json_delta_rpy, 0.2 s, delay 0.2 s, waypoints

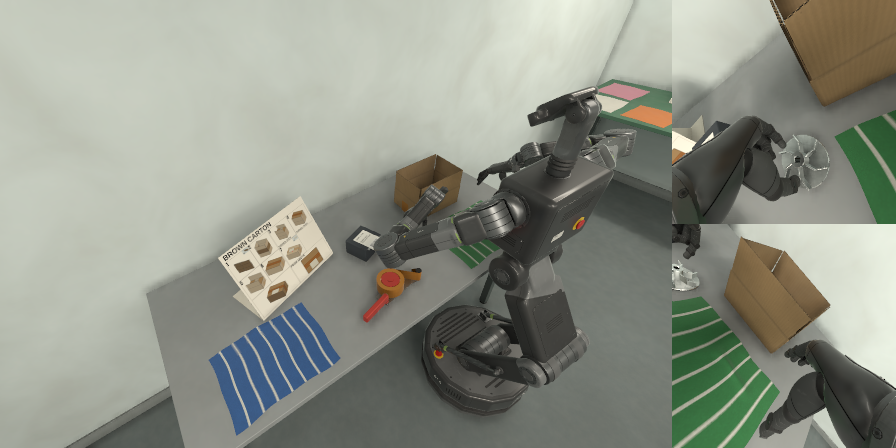R 330 -251 954, 0 0 -100, 94 34 0, 96, tips 15 -12 123, 21 106 124, 5 107 125, -12 107 122, -28 105 102. L 372 144 876, -21 -4 -98, -96 -21 21, 30, tips 15 -15 124, 15 -77 125, 7 -43 74, -10 -40 66, -22 -39 59. Base. Camera -389 914 1876, 67 -33 -67, -50 -86 -8

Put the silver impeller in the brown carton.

{"right": {"position": {"x": -0.9, "y": -0.4, "z": -0.4}, "thumb": {"thumb_x": 0.7, "thumb_y": -0.6, "thumb_z": -0.2}, "index": {"index_x": -0.1, "index_y": 0.0, "index_z": 0.2}, "middle": {"middle_x": -0.1, "middle_y": -0.2, "middle_z": 0.0}, "ring": {"ring_x": 0.0, "ring_y": -0.1, "ring_z": -0.6}, "little": {"little_x": -0.6, "little_y": 1.0, "little_z": -0.5}}, "left": {"position": {"x": 0.0, "y": 0.0, "z": -14.0}, "rotation": {"roll": -0.5, "pitch": -0.1, "yaw": -1.5}, "grip": 0.30, "thumb": {"thumb_x": -0.4, "thumb_y": -0.4, "thumb_z": 0.4}, "index": {"index_x": -0.4, "index_y": -0.5, "index_z": 0.4}, "middle": {"middle_x": -1.1, "middle_y": 0.0, "middle_z": 0.0}, "ring": {"ring_x": -0.5, "ring_y": -0.3, "ring_z": 1.2}, "little": {"little_x": 0.3, "little_y": -0.1, "little_z": -0.5}}}
